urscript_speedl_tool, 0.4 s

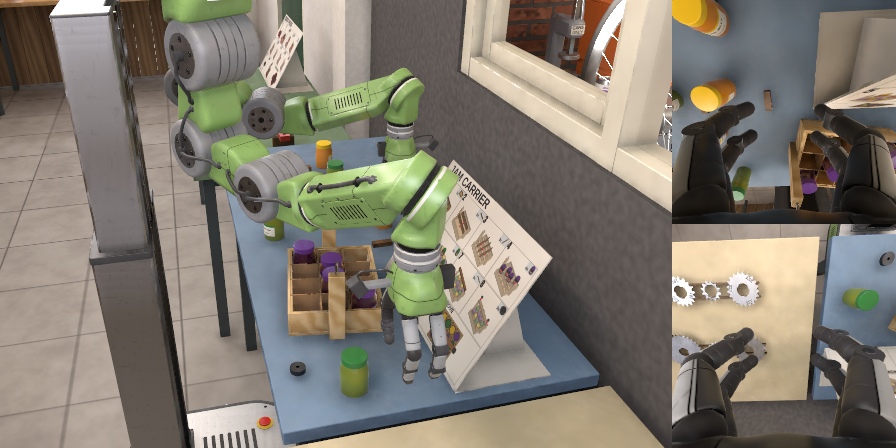R 101 601 720, 0 100 0, -23 0 97, 66, tips 18 -41 147, 18 41 147, -18 41 147, -18 -41 147. L 138 685 1382, -1 100 0, 17 0 -99, 66, tips 18 41 147, 18 -41 146, -18 -40 147, -18 41 147. Base. Camera 841, 0 48 88, 100 1 0

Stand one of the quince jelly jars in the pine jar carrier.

speedl(in_tool([0.000, 0.000, 0.000, 0.00, 0.00, 0.00]), a=5) # right
rq_move(122) # right
set_thumb([0.000, 0.000, 0.000]) # right
set_index([0.000, 0.000, 0.000]) # right
set_middle([0.000, 0.000, 0.000]) # right
set_ring([0.000, 0.000, 0.000]) # right
speedl(in_tool([0.164, -0.174, 0.032, -0.02, 0.00, -0.09]), a=5) # left
rq_move(120) # left
set_thumb([0.000, 0.000, 0.000]) # left
set_index([0.000, 0.000, 0.000]) # left
set_middle([0.000, 0.000, 0.000]) # left
set_ring([0.000, 0.000, 0.000]) # left
set_base([0.000, 0.000, 0.000])
